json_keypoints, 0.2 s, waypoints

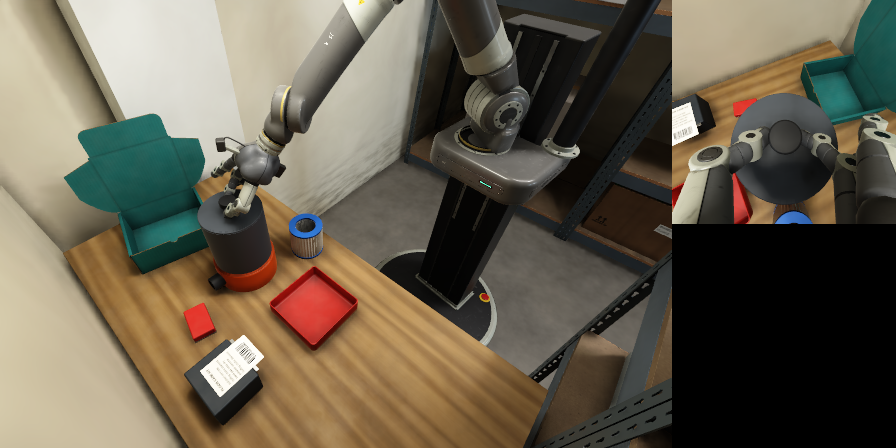R 687 -278 264, 58 -25 -78, -41 -91 -1, 30, tips 0 -28 175, 30 107 171, 0 25 177, -30 107 171. Base. Camera 885 342 811, -46 -52 -72, -76 65 1
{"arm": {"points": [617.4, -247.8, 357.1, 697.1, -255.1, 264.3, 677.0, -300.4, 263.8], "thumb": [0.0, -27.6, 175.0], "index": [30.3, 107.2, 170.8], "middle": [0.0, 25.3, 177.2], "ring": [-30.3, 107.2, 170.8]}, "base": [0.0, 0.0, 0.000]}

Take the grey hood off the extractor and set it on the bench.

{"arm": {"points": [615.4, -247.3, 384.6, 692.0, -262.8, 291.9, 678.0, -294.4, 292.1], "thumb": [0.0, 8.8, 157.0], "index": [30.3, 108.2, 169.8], "middle": [0.0, -28.0, 144.8], "ring": [-30.3, 108.2, 169.8]}}
